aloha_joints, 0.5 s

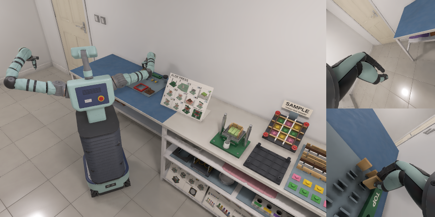R joints 42 78 -7 55 121 -86 -30, 554 -601 89, 5 -9 -99, 87 50 0, 3, tips 13 32 104, 21 47 106, 5 48 105. L joints 100 115 -58 112 131 -89 48, 454 398 314, 0 0 -100, -100 9 0, 1, tips 13 -29 104, 13 -49 105, 6 -37 62. Torso joints 160. Base. Camera -1553 47 1240, 73 -30 -61, -36 -93 3
[1.740, 2.014, -1.014, 1.953, 2.289, -1.554, 0.832, 0.01, 0.013, -0.029, 0.104, 0.013, -0.049, 0.105, 0.006, -0.037, 0.062, 0.737, 1.361, -0.129, 0.953, 2.120, -1.508, -0.515, 0.04, 0.013, 0.032, 0.104, 0.021, 0.047, 0.106, 0.005, 0.048, 0.105, 0.160, 0.000, 0.000, 0.000]

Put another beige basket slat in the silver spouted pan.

[1.740, 2.014, -1.014, 1.953, 2.289, -1.553, 0.831, 0.01, 0.013, -0.029, 0.104, 0.013, -0.049, 0.105, 0.006, -0.037, 0.062, 0.747, 1.375, -0.128, 0.957, 2.134, -1.531, -0.500, 0.00, 0.015, 0.048, 0.098, 0.019, 0.038, 0.103, 0.004, 0.041, 0.102, 0.160, 0.000, 0.000, 0.000]
